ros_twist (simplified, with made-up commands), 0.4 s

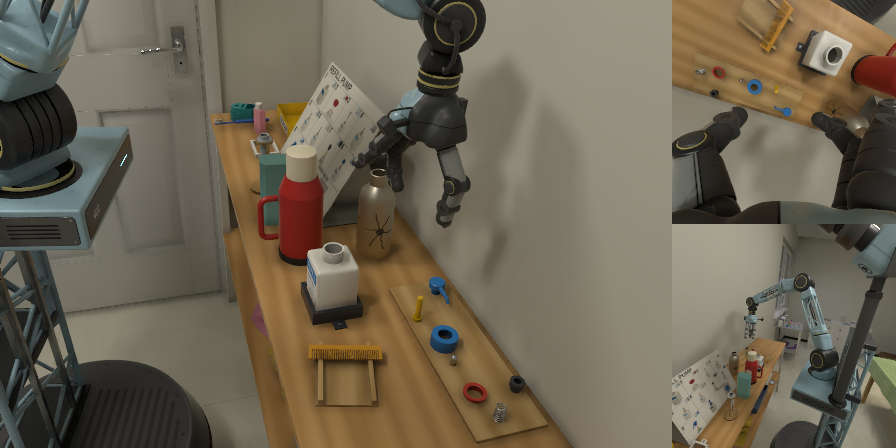R 718 -161 279, -3 3 -100, -49 87 4, 88, tips 0 -63 176, 30 121 160, 0 49 177, -30 121 160. Base. Camera 500 -932 714, 10 84 -53, 100 -9 4

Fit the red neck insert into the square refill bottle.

twist: {linear: {x: 0.062, y: -0.133, z: -0.138}, angular: {x: 0.02, y: 0.01, z: 0.39}}
gripper: {position: 0.062}
thumb: {thumb_x: 0.000, thumb_y: 0.024, thumb_z: 0.000}
index: {index_x: 0.000, index_y: 0.000, index_z: 0.000}
middle: {middle_x: 0.000, middle_y: -0.020, middle_z: -0.028}
ring: {ring_x: 0.000, ring_y: 0.000, ring_z: 0.000}
cmd_vel: {linear: {x: 0.000, y: 0.000}, angular: {z: 0.000}}
